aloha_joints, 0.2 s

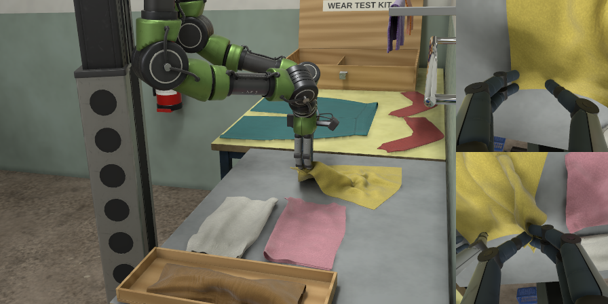R joints -22 -14 94 34 -57 119, 364 -50 876, 0 0 -100, -34 -94 1, 0, tips 0 -9 143, 12 3 143, -12 2 145. L joints -11 -5 78 42 -74 83, 389 89 832, 0 0 -100, -11 -99 0, 40, tips 0 29 146, 12 -28 147, -12 -28 147. Torso joints 824. Base. Camera 168 -1402 1405, 0 94 -34, 100 -2 -5
[-0.192, -0.089, 1.370, 0.727, -1.299, 1.442, 0.32, 0.000, 0.029, 0.146, 0.012, -0.028, 0.147, -0.012, -0.028, 0.147, -0.386, -0.237, 1.645, 0.602, -0.992, 2.078, 0.00, 0.000, -0.009, 0.143, 0.012, 0.003, 0.143, -0.012, 0.002, 0.145, 0.824, 0.000, 0.000, 0.000]

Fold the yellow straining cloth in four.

[-0.202, -0.087, 1.338, 0.735, -1.264, 1.440, 0.32, 0.000, 0.029, 0.146, 0.012, -0.028, 0.147, -0.012, -0.028, 0.147, -0.385, -0.236, 1.644, 0.602, -0.992, 2.078, 0.00, 0.000, 0.007, 0.135, 0.012, -0.005, 0.139, -0.012, -0.013, 0.137, 0.824, 0.000, 0.000, 0.000]
